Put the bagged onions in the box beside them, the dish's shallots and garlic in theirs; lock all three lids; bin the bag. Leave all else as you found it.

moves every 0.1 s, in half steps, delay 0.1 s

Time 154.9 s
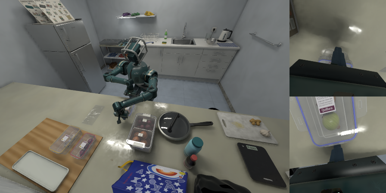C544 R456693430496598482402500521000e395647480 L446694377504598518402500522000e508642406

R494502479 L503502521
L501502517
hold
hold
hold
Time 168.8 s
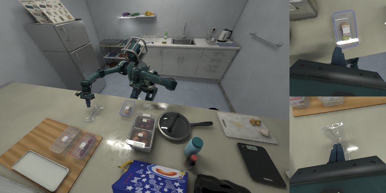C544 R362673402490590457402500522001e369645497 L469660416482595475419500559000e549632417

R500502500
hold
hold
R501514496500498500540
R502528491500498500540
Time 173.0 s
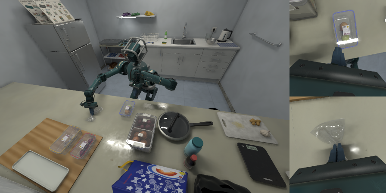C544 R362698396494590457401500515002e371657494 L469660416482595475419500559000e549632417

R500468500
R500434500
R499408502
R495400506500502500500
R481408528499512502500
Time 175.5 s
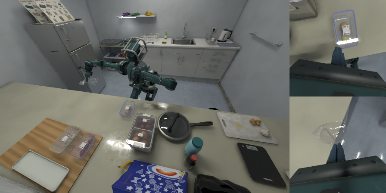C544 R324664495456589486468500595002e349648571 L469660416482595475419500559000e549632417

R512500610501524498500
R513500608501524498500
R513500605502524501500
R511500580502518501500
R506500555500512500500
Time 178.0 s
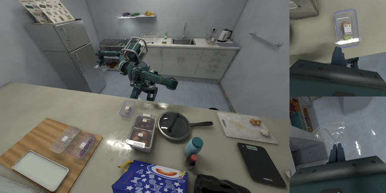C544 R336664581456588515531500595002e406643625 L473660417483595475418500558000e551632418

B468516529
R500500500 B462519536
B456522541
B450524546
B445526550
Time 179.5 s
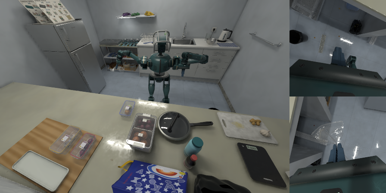C544 R402664560454588489476500597002e438643635 L606660495499595469400500505000e672632540

B457521541
B462519535
B469516529
B476512522
B484508515
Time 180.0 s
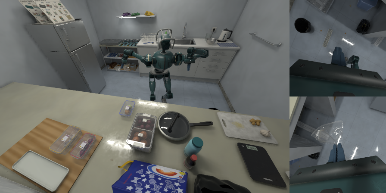C544 R417664560456588483464500593002e443643639 L627660522502595469400500493000e687632574

B492505508
B497502505
B499503508
B497507517
B495512528
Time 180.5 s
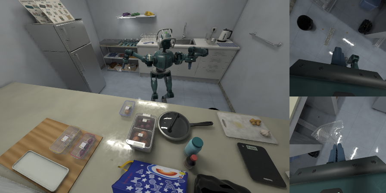C544 R420665558457588482461500592002e444643639 L631660526504595469401501490000e690632579

B493516538
B491519546
B489522554
B488525561
B486527567
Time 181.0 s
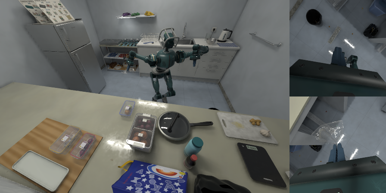C544 R443664539461588474444500583002e452643622 L657660547509595471404500471000e704632611

B485529571
B485530575
B484531579
B483532582
B483532582
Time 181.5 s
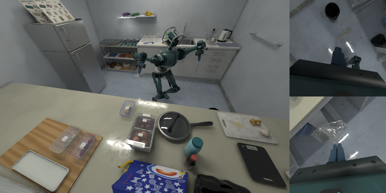C544 R480664520469588465425500566002e464643605 L684660582516595474415500448000e713632651

B484532581
B484532579
B484531576
B485529572
B487526567
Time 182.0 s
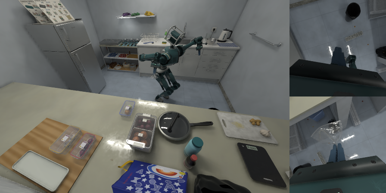C544 R530664512482588457408500539002e491643585 L704660636524595480436500423000e708632715

B488524561
B489522554
B491519547
B493515538
B495511529
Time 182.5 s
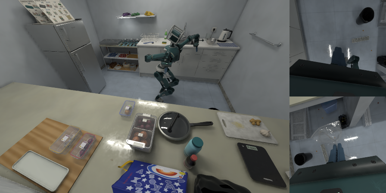C544 R558664513490588454402500521002e506643579 L707660667527595485451500413000e698632744

B497508519
B498504510
B501502503
B507504500
B515508499
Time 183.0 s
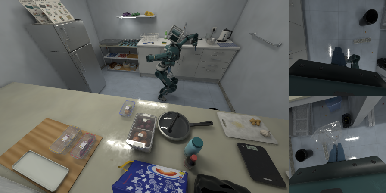C544 R566664515492588454401500516002e512643578 L707659675528595486455500411000e693632754

B523513499
B529517500
B535520500
B541523499
B547526499
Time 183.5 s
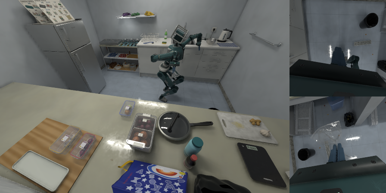C544 R586664515492588454401500517002e531643579 L727659676528595486455500411000e713632754

B551529499
B555531499
B558532499
B561533499
B562534499
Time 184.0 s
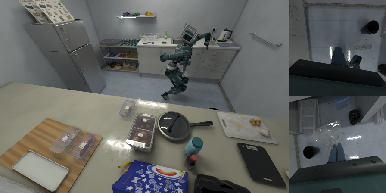C544 R616664516492588454401500517002e558643579 L758660676528595486455500411000e740632755

B562535499
B561535499
B560534499
B558532499
B555530500
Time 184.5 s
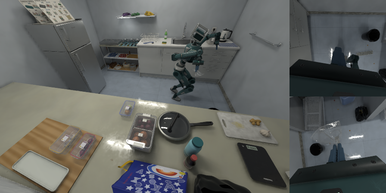C544 R657664517492588454402500517002e603643581 L800660676527595486454500411000e786632755

B552529500
B547526499
B542523499
B536520499
B529517500
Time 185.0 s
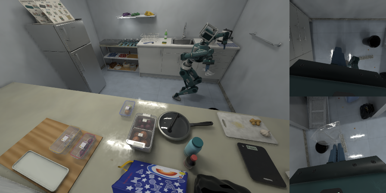C544 R683664518492588454402500518002e627643581 L826660677527595486454500411000e810632755

B522513500
B515508500
B508504499
hold
hold
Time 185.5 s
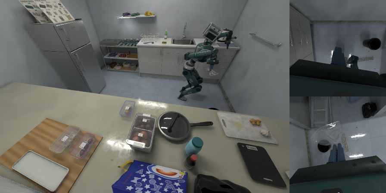C544 R693664518492588454402500518002e639643582 L836660677527595486454500411000e823632755

hold
hold
hold
B503499504
B512495516
B524490534
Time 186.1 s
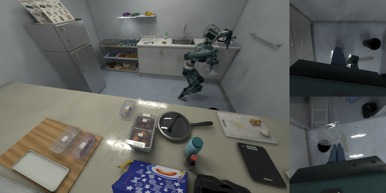C544 R693664518492588454402500517002e639643581 L836660677528595486454500411000e822632755

B536486550
B545483560
B549482565
B549482566
B545484561
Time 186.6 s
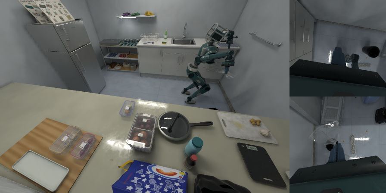C544 R735664499500588453400500499002e671643552 L846660682530595492472500404000e819632757

B536487550
B525491535
B512495517
hold
hold
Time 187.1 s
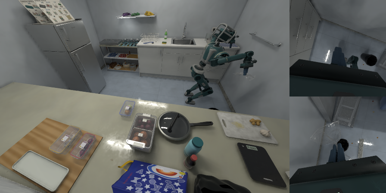C544 R775664489508588454401500483002e703643531 L855660688530595496487500401000e816632757

hold
hold
hold
hold
R500502500 L500502500
R500508500e500508500 L500508500e500508500
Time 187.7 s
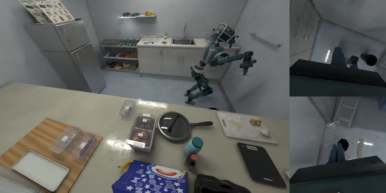C544 R774664490508588454401500483002e702643531 L855660688531595496487500401000e815632757

R500520500e500522500 L500522500e500522500
R500534500e500536500 L500534500e500536500
R500544500e499544502 L500544500e500544500
R500554500e497548503 L500554500e499548502
R500556500e497548503 L500556500e500550503
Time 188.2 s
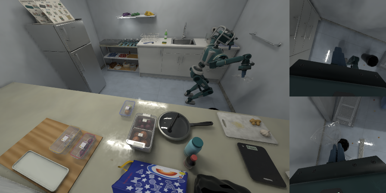C544 R774673490508588454401500483002e702650531 L855668688531595496487500401000e815639757

R500548500e499544502 L500548500e502546501
R500538500e500540500 L500538500e500540500
R500540500e500542500 L500540500e500540500
R500540500e500542500 L500540500e500540500
R500540500e500540500 L500538500e500540500
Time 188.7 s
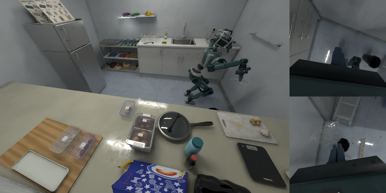C544 R774687490508588454401500483002e702664532 L855682688531595496487500401000e815653758

R500540500e500540500 L500540500e500540500
R500540500e500540500 L500540500e500540500
R500540500e500540500 L500540500e500540500
R500538500e500540500 L500538500e500540500
R500536500e501540498 L500536500e501540498
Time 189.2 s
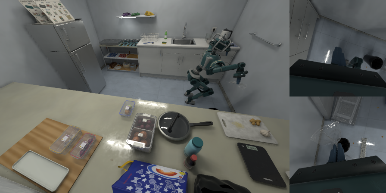C544 R774696490508588454401500483002e702673532 L855692688531595496487500401000e815662758

R500528500e503538497 L500528500e500534497
R500518500e503526497 L500518500e500522497
hold
hold
hold
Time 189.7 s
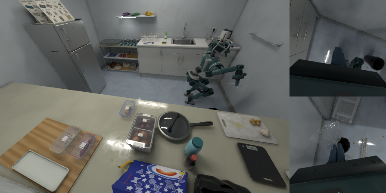C544 R774701490508588454401500483002e702681531 L855697688531595496487500401000e815669757

L500502500
hold
R500514500
R500544500503500500500
R500576500507500501500
R497596500509500502500
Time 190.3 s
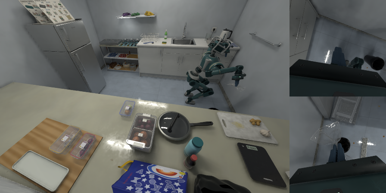C544 R774708490508589455401500483002e701682532 L855697688531595496487500401000e815669757

R497604500509500502500e488522508
R499606502507500501500
R499604502508500499500
R497604500510500501500
R498606499509500502500e506512490
